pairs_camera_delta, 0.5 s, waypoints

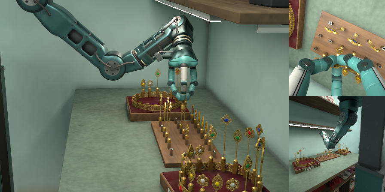R 121 0 1277, 0 100 -2, 2 2 100, 0, tips 0 -7 151, 6 4 152, -9 5 152. Base. Camera 534, 1 -96 -28

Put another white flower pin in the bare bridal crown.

position x=-39 y=-37 z=+169 rotation rx=+4.6 ry=-33.0 rz=-8.1 grip=-1 thumb thumb_x=+0 thumb_y=+11 thumb_z=-6 index index_x=-15 index_y=-8 index_z=-10 middle middle_x=+17 middle_y=-10 middle_z=-11 | base forward=+0 left=+0 turn_left=+0.0
